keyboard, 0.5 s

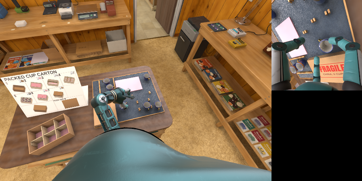R -75 700 388, 25 93 28, -62 37 -69, 72, tips 0 -44 152, 38 22 152, -38 22 152. Base. Camera 811, 0 83 55, 100 0 0

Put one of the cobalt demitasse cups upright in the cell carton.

> a1 f18 s1 e1
